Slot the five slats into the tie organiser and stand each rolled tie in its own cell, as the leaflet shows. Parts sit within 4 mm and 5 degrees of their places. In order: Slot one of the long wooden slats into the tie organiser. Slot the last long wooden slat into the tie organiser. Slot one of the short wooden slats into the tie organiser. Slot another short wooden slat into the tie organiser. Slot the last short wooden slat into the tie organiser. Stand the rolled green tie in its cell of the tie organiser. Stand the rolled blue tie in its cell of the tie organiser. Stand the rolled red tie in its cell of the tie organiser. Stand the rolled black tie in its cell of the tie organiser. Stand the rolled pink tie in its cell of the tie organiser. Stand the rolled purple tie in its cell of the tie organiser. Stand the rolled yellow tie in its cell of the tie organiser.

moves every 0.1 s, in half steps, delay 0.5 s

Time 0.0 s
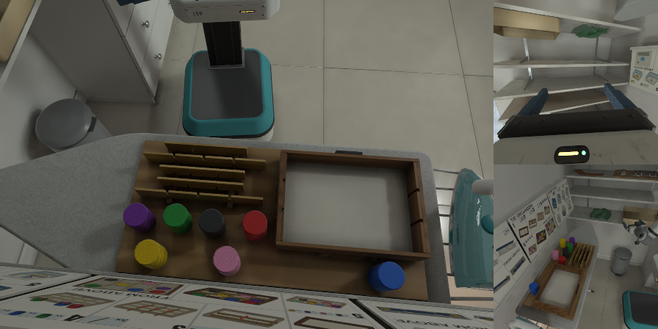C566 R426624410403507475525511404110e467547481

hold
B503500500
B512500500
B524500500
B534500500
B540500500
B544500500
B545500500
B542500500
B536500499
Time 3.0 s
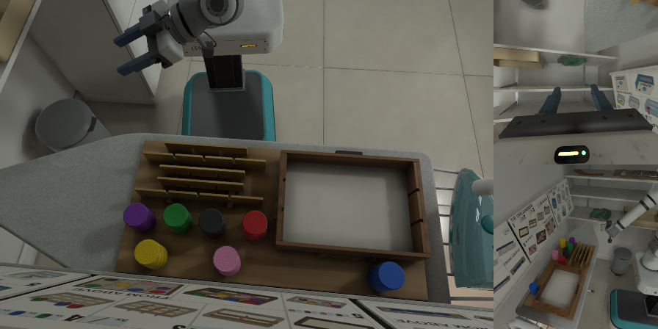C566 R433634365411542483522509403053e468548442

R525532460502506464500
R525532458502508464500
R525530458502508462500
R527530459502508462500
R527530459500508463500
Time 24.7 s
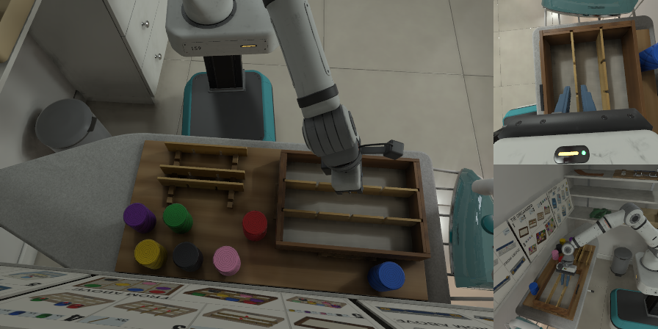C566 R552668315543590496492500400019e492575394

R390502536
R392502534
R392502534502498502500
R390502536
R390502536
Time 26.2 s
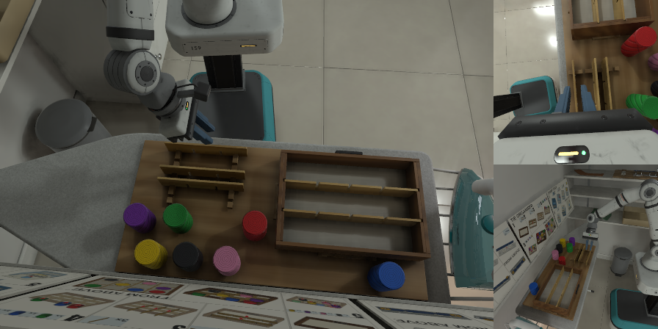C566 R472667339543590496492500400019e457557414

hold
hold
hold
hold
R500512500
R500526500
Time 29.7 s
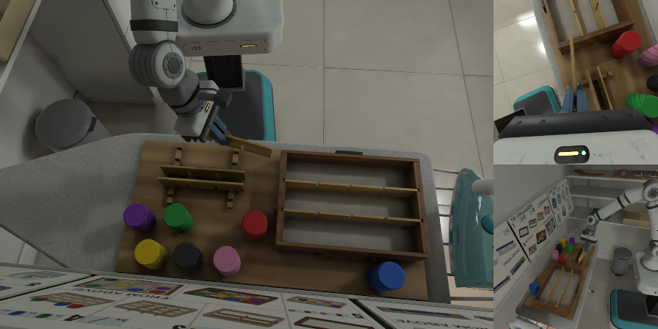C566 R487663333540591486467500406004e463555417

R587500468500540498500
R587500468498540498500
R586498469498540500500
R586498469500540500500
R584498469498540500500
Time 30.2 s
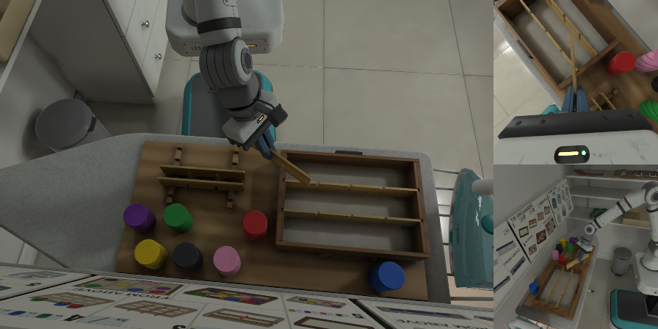C566 R510663325532591472435499424004e473556416

R584500469498542500500
R586500471498542498500
R586500469500540498500
R584500469500540500500
R584500471498540500500
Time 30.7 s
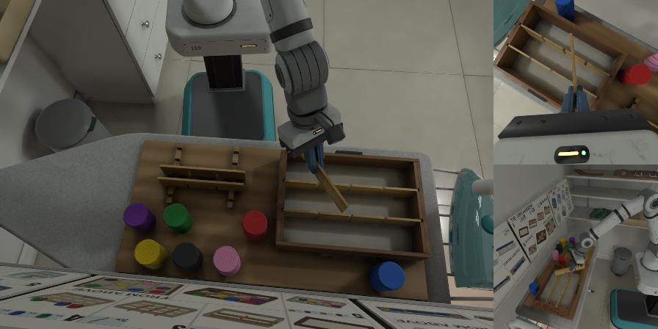C566 R533662317520591463412500452004e485560411

R579508474498538500500
R566516477498532500500
R542526485498520500500
R520530494500510498500
R506520499
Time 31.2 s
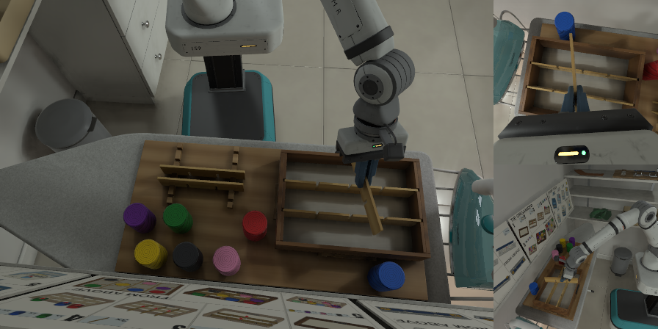C566 R556662309505590458401500487004e501571404

hold
hold
hold
hold
hold
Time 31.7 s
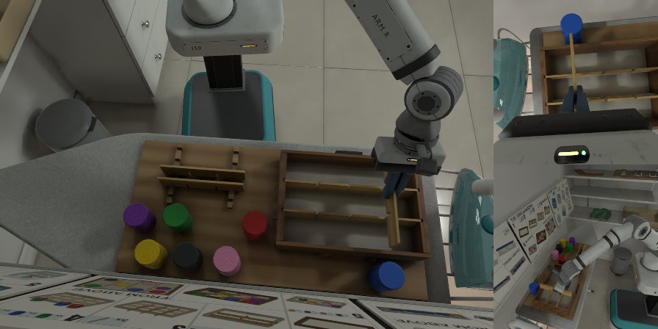C566 R568668305497590457400500508004e514583397

hold
R500508500
R500518500
R500522502
R500520502
R500522500
R500526500
R500528500
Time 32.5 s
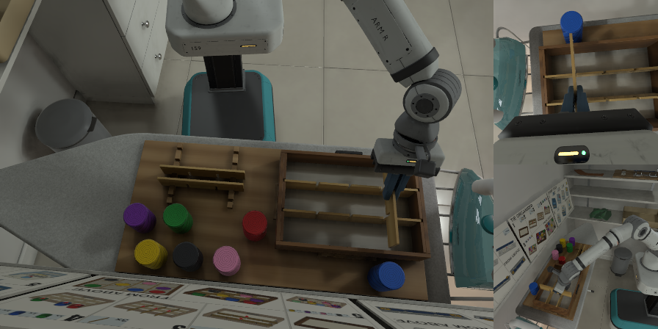C566 R568670305497590457400500508004e514584397

R498524502
R500516500
R500506500
hold
hold
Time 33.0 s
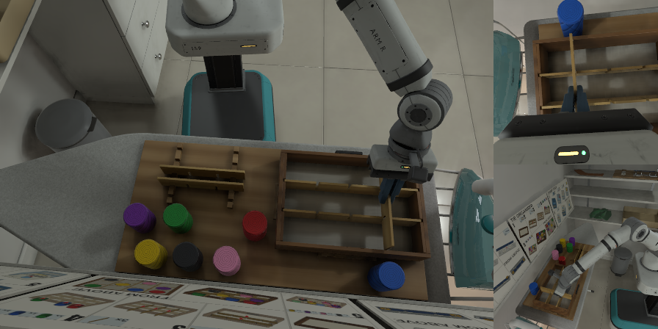C566 R568676305497590457400500508004e515586396

hold
R500508500
R500518500
R500522500
R500520500
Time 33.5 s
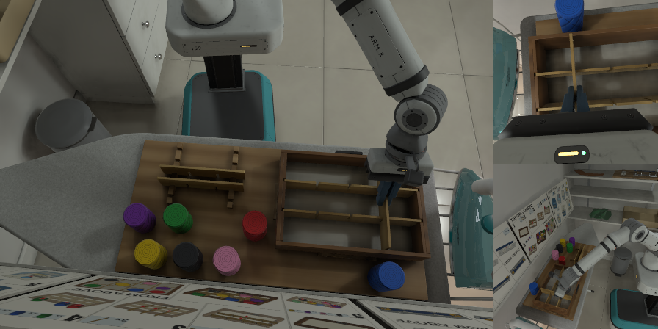C566 R568679305497590457400500508004e516587395

R500512502
hold
hold
R500504500500500502516
hold
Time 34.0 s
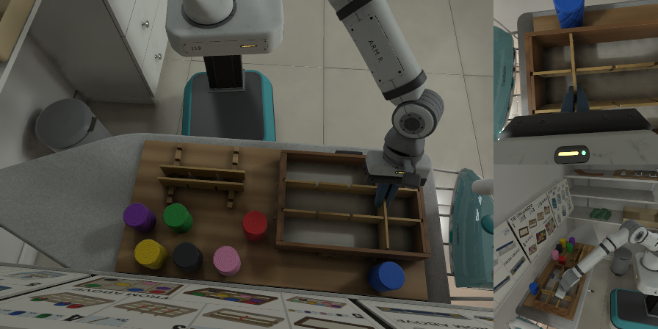C566 R568682305497590457400500508004e516589394

hold
hold
hold
hold
hold
R500500500
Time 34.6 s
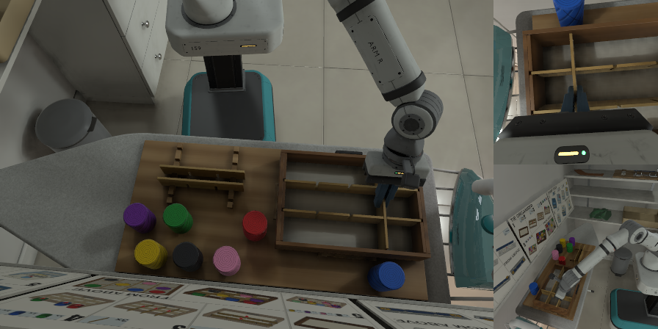C566 R568683305497590457400500508004e517589394

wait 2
R500486500
R500468500
R500442500
R496424501500498500500
R479416502500490500500
R460424506500482500500
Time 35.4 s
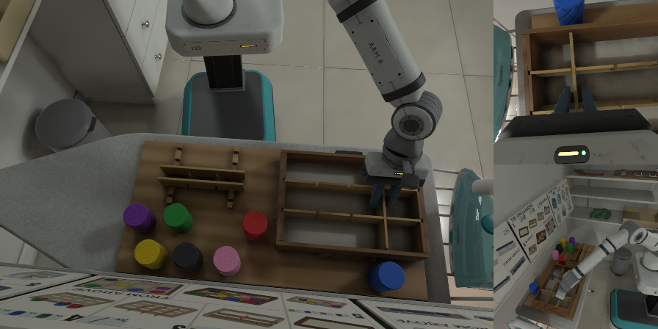C566 R568684305496590457400500508020e517589394

R437452507500474500500
R425482508500466500500
R416500509500462500500
R416500509500462500500
R416500511502462500500
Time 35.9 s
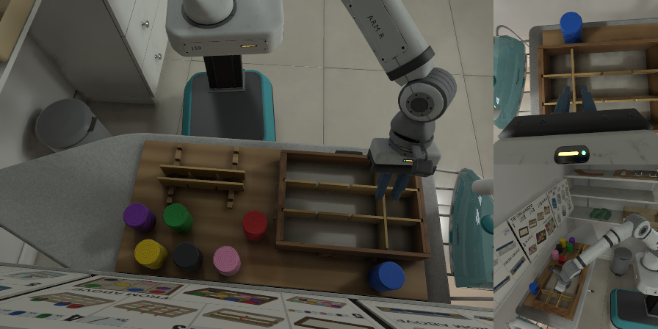C566 R565666305499590457400500503020e513582398

R418500511502462500500
R418500511500462500500
R418500511500462500500
R416500511500462500500
R416502511502462500500
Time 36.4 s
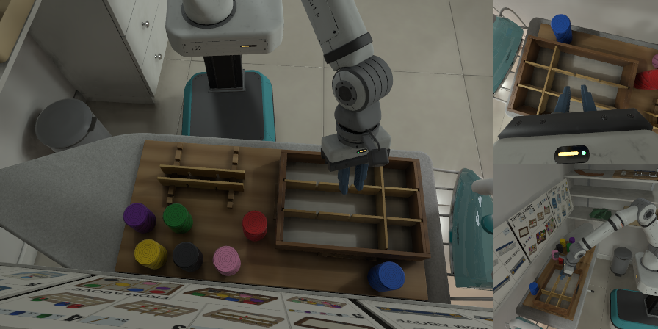C566 R543663308514590459405500468020e494568404

R416502511502462500500
R417500513500460502500
R417500513500460502500
R415500513500462500500
R415502513500462500500
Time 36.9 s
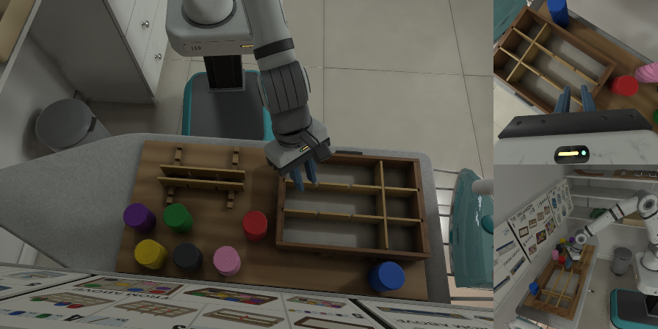C566 R521663310527590466422500438020e480562406

R415502513500462500500
R415500513500462502500
R415500513502462502500
R414502512502462500500
R415506513500462500500
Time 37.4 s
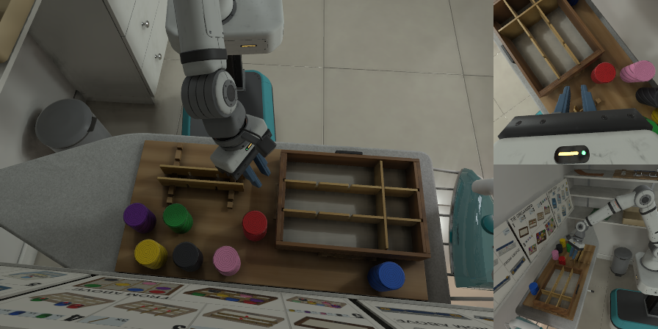C566 R501663313536590476445500417020e471561406

R426520511500468500500
R443536508500474500500
R469542503
R487536501500494502500
R500520502
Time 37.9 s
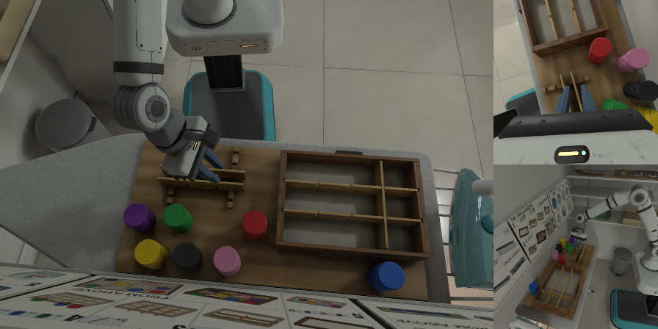C566 R478663316542590490477500403020e461563402

hold
hold
hold
hold
hold
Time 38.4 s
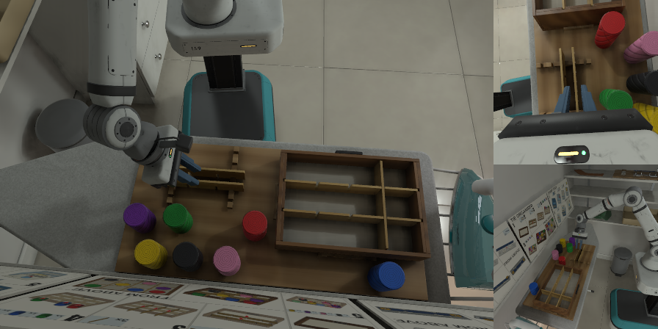C566 R468672317542591497493499400020e454568396

hold
R500510502
R500524502
R498542500
R498550500
R500544500
R500532502
R500516502
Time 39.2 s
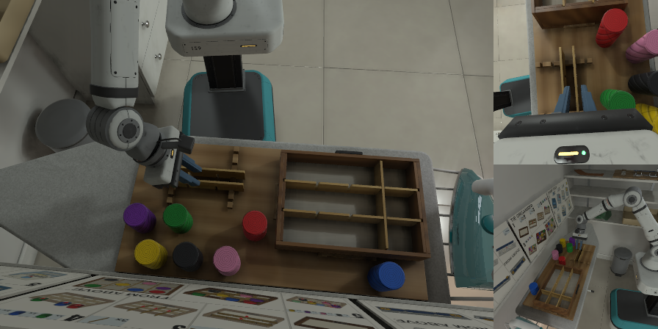C566 R468674318542591497493500400020e454569396

R500506500
hold
R502498500500500500480
hold
hold
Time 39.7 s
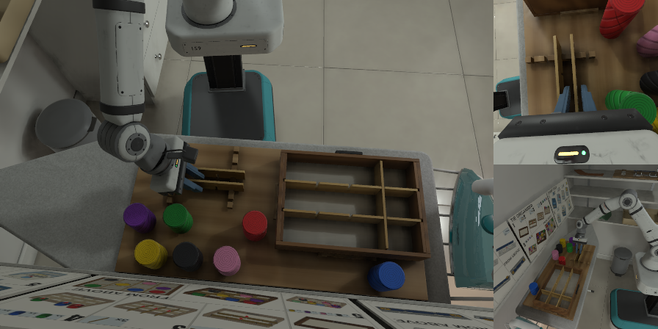C566 R468684317542591497493500400020e454573391

hold
hold
hold
hold
hold
R500486500
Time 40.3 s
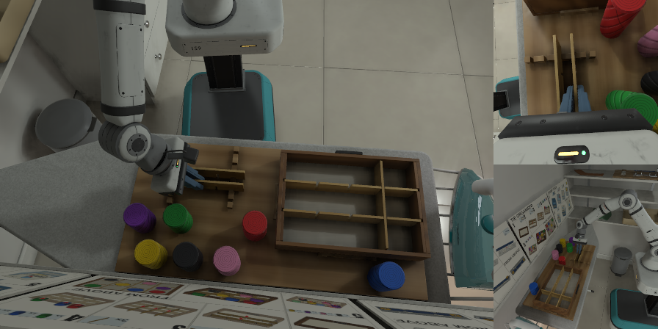C566 R468684317542591496493499400005e454573391

R500466500
R500438500
R504420499500504500500
R525416497500514500500
R549426492500526500500
R566454490500534500500
R572480489500538498500
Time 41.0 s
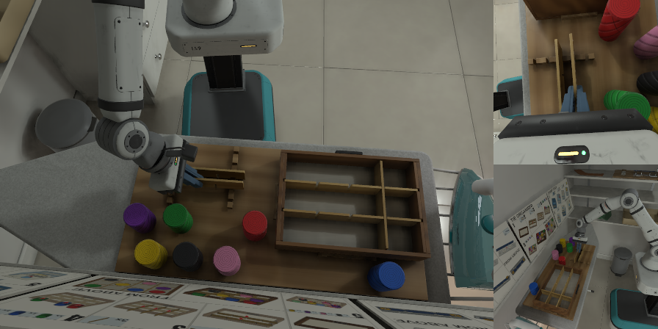C566 R468680317542591496493500400004e454572392

R574494489500538498500
R574498489500538500500
R574498489500540500500
R572498489498540500500
R572500489498540500500
